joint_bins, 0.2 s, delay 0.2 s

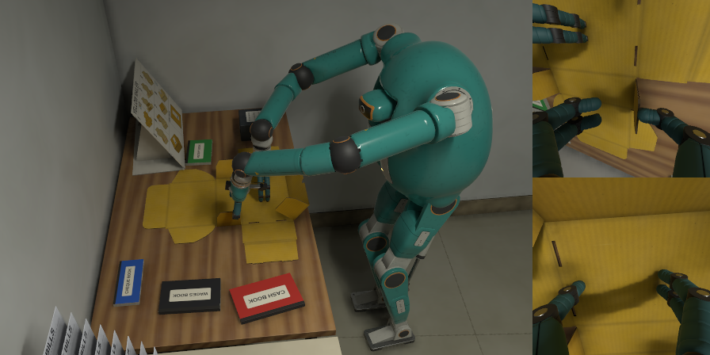R joints 70 28 -68 73 68 -82 -27, 499 -62 18, 1 1 -100, 10 100 1, 100, tips 0 -59 146, 12 58 147, -12 58 147. L joints 88 37 -93 56 115 -52 -68, 612 92 86, 13 -35 -93, 14 93 -34, 44, tips 0 29 129, 12 -32 131, -12 -32 131. Torso joints 483. Base. Camera 705 1414 1238, -12 -78 -62, -99 17 -3

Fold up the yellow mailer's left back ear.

128 128 128 128 128 128 128 173 128 128 128 128 128 128 128 128 128 120 117 135 119 130 133 122 92 128 130 128 128 128 128 128 128 128 128 128 128 128
